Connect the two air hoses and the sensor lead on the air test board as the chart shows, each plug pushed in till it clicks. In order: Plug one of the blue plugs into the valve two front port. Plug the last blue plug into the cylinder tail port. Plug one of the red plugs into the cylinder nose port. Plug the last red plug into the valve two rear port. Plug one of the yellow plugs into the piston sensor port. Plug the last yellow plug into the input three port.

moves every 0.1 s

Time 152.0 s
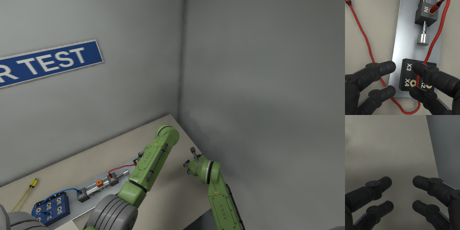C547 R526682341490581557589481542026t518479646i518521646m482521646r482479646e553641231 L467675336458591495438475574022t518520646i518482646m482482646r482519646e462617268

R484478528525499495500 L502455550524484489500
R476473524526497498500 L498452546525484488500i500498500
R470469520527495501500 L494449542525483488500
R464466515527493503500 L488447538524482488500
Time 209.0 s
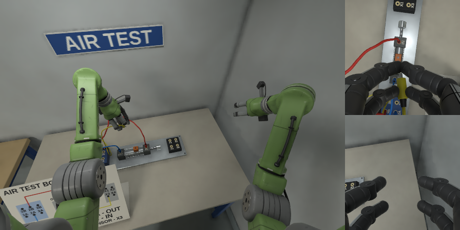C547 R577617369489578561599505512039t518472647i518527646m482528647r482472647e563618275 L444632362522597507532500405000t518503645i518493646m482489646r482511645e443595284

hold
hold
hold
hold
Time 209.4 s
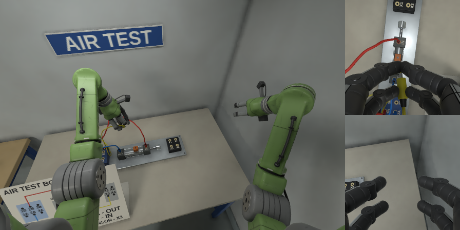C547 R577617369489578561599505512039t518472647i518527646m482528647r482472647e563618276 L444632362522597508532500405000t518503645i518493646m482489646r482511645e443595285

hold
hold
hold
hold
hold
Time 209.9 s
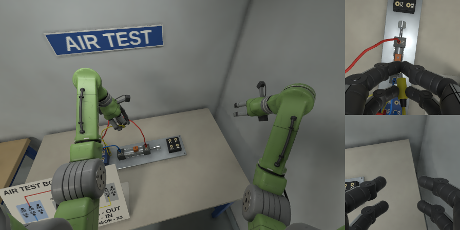C547 R577617369489578561599505512039t518472647i518527646m482528647r482472647e563618276 L444632362522597508532500405000t518503645i518493646m482489646r482511645e443595285

hold
hold
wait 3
L500501498
L501509498501503502500
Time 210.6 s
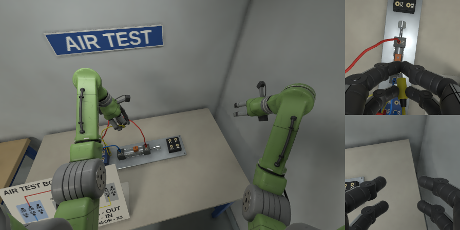C547 R577617369489578561599505512039t518472647i518527646m482528647r482472647e563618276 L444632362522597508532500405000t518503645i518493646m482489646r482511645e443595285

L501521498502506504500
L503534497504511507500
L504541497505516510500
L505536497506520514500
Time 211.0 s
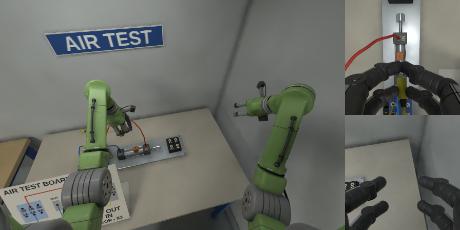C547 R577617369489578561599505512039t518472647i518527646m482528647r482472647e563618276 L444645361514599509517507402000t518503645i518493646m482489646r482511645e446606282

L506527497508523515500
L506518497508524516500
L505512497508524516500
L504507497508524516500
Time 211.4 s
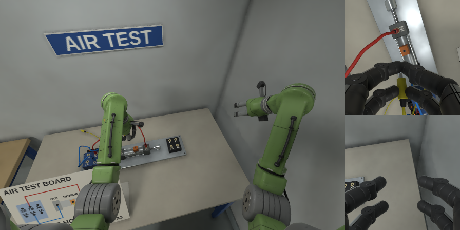C547 R577617369489578561599505512039t518472647i518527646m482528647r482472647e563618276 L446654361496598518481517403000t518503645i518493646m482489646r482511645e450617276

L504506497508524516500
L503505497508524516500
L503504498508524516500
L502505498508524516500
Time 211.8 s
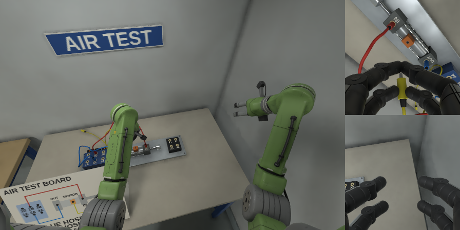C547 R577617369489578561599505512039t518472647i518527646m482528647r482472647e563618276 L447656361483593533445518419000t518503645i518493646m482489646r482511645e453625268

L501507498507524516500
L501510498507524516500
L500515498508524515500
L499526498508522514500
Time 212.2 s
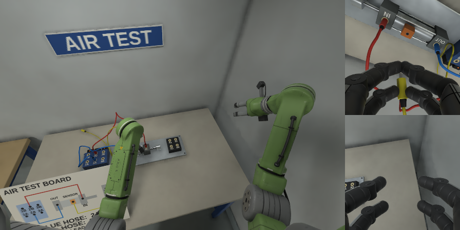C547 R576617369489578561599505512039t518472647i518527646m482528647r482472647e563618276 L448660361477584549417510445000t518503645i518493646m482489646r482511645e453633258

L498536499507520513500
L499542499505515510500
L499541498503508506500
L500532499502503502500
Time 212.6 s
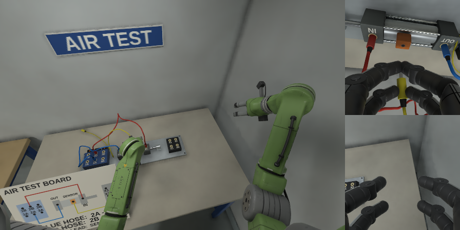C547 R577617369489578561599505512039t518472647i518527646m482528647r482472647e563618276 L447676362477577559407500464000t518503645i518493646m482489646r482511645e451638249

L500522499
L499510499
L499503498
hold
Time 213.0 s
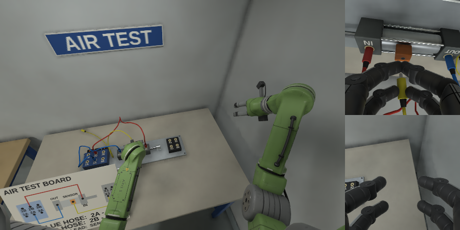C547 R577617369489578561599505512039t518472647i518527646m482528647r482472647e563618276 L447682362477576560406500465000t518503645i518493646m482489646r482511645e451639247

hold
hold
hold
hold
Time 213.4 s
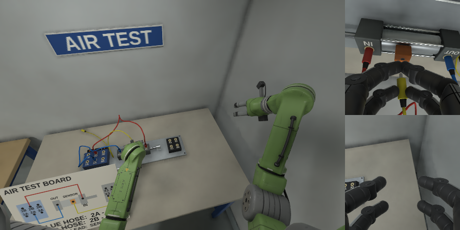C547 R577617369489578561599505512039t518472647i518527646m482528647r482472647e563618276 L447682362477576560406500465000t518503645i518493646m482489646r482511645e451639247

hold
hold
hold
Lt500483490i500527484
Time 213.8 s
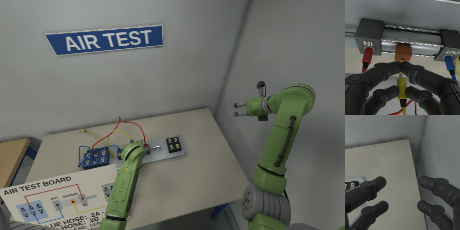C547 R577617369489578561599505512039t518472647i518527646m482528647r482472647e563618276 L447682362477576560406500465000t518503645i518493646m482489646r482511645e451639247

Lt500512500i500494500
Lt500517503i500489502
Lt500524506i500485505
Lt500524504i500485504
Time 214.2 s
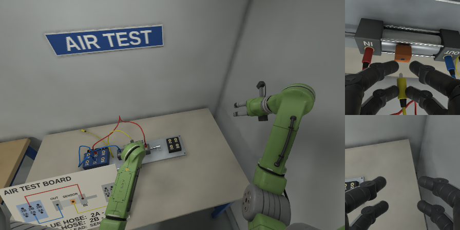C547 R577617369489578561599505512039t518472647i518527646m482528647r482472647e563618276 L447682362477576560406500465020t518520649i518484648m482489646r482511645e451639247

Lt500525502i500485503
Lt500525500i500484502
Lt500525498i500484502
Lt500523496i500484501
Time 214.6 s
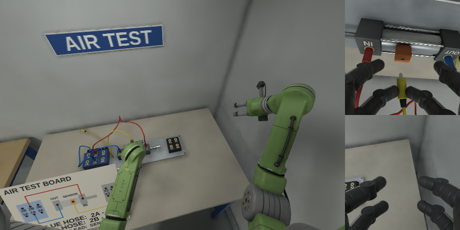C547 R577617369489578561599505512039t518472647i518527646m482528647r482472647e563618276 L447682362477576560406500465071t518553650i518466651m482489646r482511645e451639247

Lt500518496i500484500
Lt500513497i500484499
hold
Lt500502500i500494497
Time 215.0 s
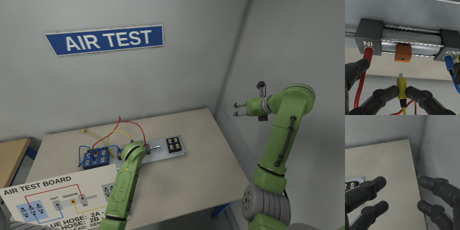C547 R577617369489578561599505512039t518472647i518527646m482528647r482472647e563618276 L447682362477576560407500465109t518572646i518447651m482489646r482511645e451639247

Lt500507497i500484496
Lt500508497i500484496
Li500484496
Lt500505499i500484494
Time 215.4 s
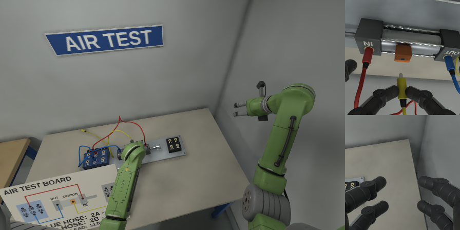C547 R577617369489578561599505512039t518472647i518527646m482528647r482472647e563618276 L447682362477576560407500465126t518580643i518431647m482489646r482511645e451639247

Lt500504498i500485493
Lt500506497i500486493
Lt500506497i500490495
hold
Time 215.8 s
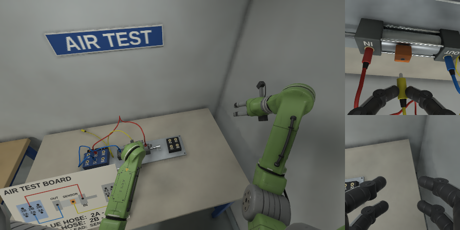C547 R577617369489578561599505512039t518472647i518527646m482528647r482472647e563618276 L447682362477576560406500465126t518587640i518414639m482489646r482511645e451639247

hold
L500500499
L500502499500501501500
L499504499500503503500
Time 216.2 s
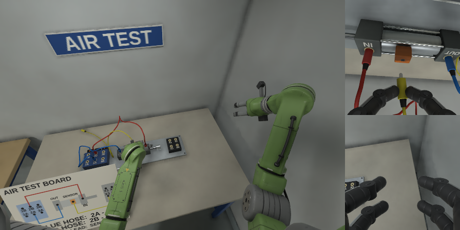C547 R577617369489578561599505512039t518472647i518527646m482528647r482472647e563618276 L447683362477576560406499466126t518589640i518412638m482489646r482511645e451639247

L498505500500503503500
L498505500500503503500
L499505499500503503500
L499505499500503503500
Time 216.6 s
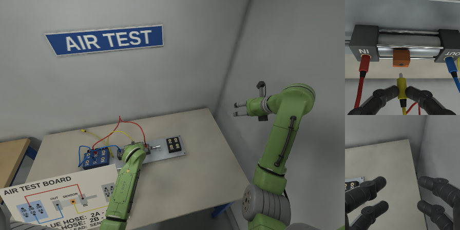C547 R577617369489578561599505512039t518472647i518527646m482528647r482472647e563618276 L447685362476575561405494470126t518589640i518412638m482489646r482511645e451639247

L499505499501503503500
L498505499
L499505499500501501500
L499505500500501501500
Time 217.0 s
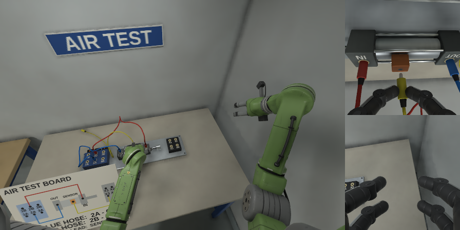C547 R577617369489578561599505512039t518472647i518527646m482528647r482472647e563618276 L446688362476575562404492472126t518589640i518412638m482489646r482511645e451640246

L499505499500501501500
L499504499
L500503499
L500503499
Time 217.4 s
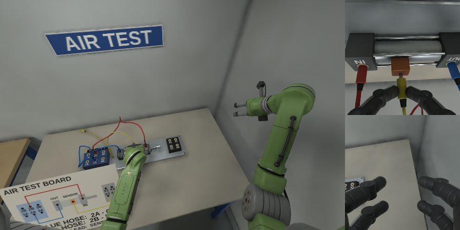C547 R577617369489578561599505512039t518472647i518527646m482528647r482472647e563618276 L446689362476574562404491473126t518589640i518412638m482489646r482511645e451640246

hold
hold
L500501499
hold
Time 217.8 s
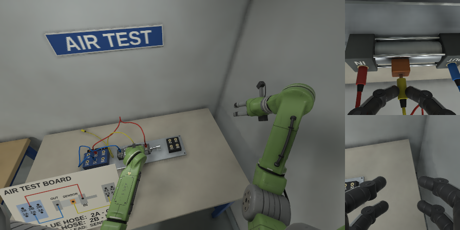C547 R577617369489578561599505512039t518472647i518527646m482528647r482472647e563618276 L446690362476574562404491473126t518589640i518412638m482489646r482511645e451640246

hold
L500503499
L500504499
L500504499
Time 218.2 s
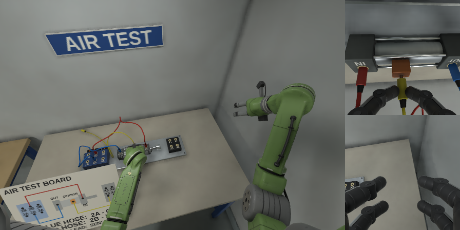C547 R577617369489578561599505512039t518472647i518527646m482528647r482472647e563618276 L446690362476574563404491473126t518589640i518412638m482489646r482511644e451640247

hold
hold
L499505499
L499507499
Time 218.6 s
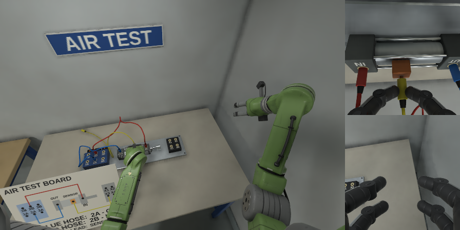C547 R576617369489578561599505512039t518472647i518527646m482528647r482472647e563618276 L446690363476574563404491473126t518589640i518412638m482489646r482511644e451641247

L499509498
L499511498
L499511498
L499511498
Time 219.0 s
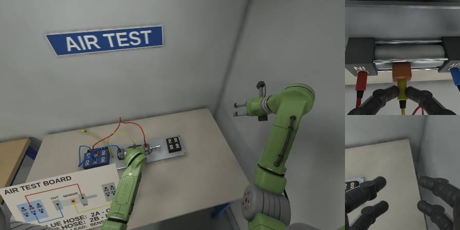C547 R576617370489578561599505512039t518472647i518527646m482528647r482472647e562618277 L446692363475573563404491473126t518589640i518412638m482489645r482511644e451641247

hold
hold
L499504498
L499501498
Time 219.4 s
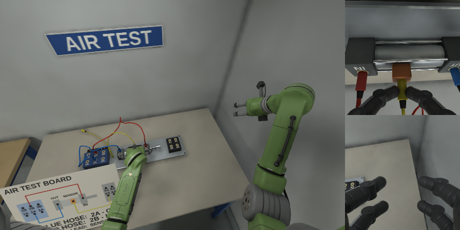C547 R576617370489578561599505512039t518472647i518527646m482528647r482472647e562618277 L446692363476574563404491473126t518589640i518412638m482489645r482511644e451641247

L499499499
L499498499
hold
hold
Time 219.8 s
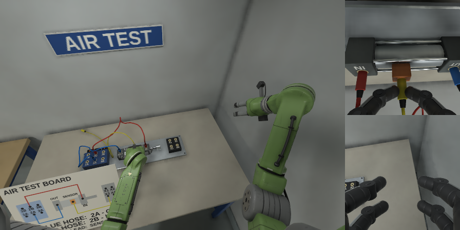C547 R576617369489578561599505512039t518472647i518527646m482528647r482472647e563618276 L446692362476574562404491473126t518589640i518412638m482489646r482511644e451641246

L499501499
L499502499
L500503498
hold
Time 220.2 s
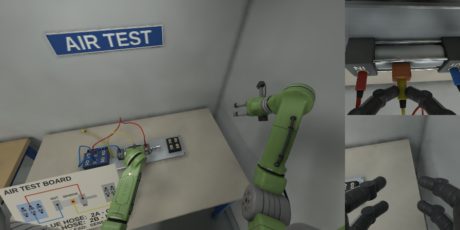C547 R576617369489578561599505512039t518472647i518527646m482528647r482472647e562618276 L446692362476574563404491473126t518589640i518412638m482489646r482511644e451641247

hold
L499502499i500496498m500515492r500487493
Lm500494499r500506499
Li500496498m500494499r500506499
Li500496498m500494499r500506499
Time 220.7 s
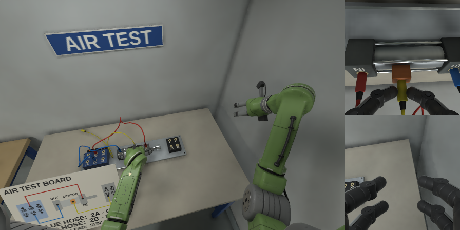C547 R576617369489578561599505512039t518472647i518527646m482528647r482472647e563618276 L446692362476574562404491473126t518589640i518408636m482486645r482514643e451641247

Li500496498m500492500r500508500
Lm500489501r500512502
Li500499499m500490502r500510503
Lm500494502
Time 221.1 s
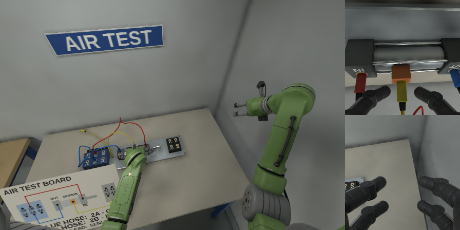C547 R577617369489578561599505512039t518472647i518527646m482528647r482472647e563618276 L446692362476575562404491473126t518589640i518404634m482475645r482526645e451641246

Lt500499500
Lt500499501r500500501
Lt500498501r500500501
hold
R499500498t500503500i500498500m500497500r500503500 L500498498t500484506i500525513
R496505496497499499500t500505500i500496500m500495500r500505500 L502490493t500479506i500531513
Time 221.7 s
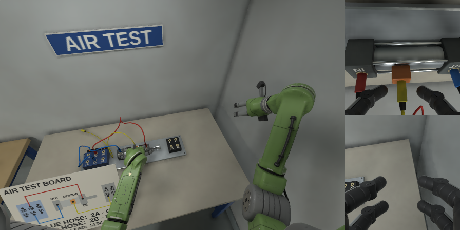C547 R576617369489578561599505512038t518473647i518527646m482527647r482473647e563618276 L446692362476574562404491473126t518583643i518409637m482472647r482528647e451641246

R491512492493499498500t500505500i500496500m500495500r500505500 L505480487t500479504i500529509
R484521488489498497500t500504500i500496500m500496500r500504500 L507466481500498498500t500483501i500517502
R479528484487498496500t500503499i500496499m500496499r500504499 L507456480501495495500t500485500i500513500
R478528483489498496500t500508498i500489497m500488497r500512497 L504450492502489488500t500486500i500512500
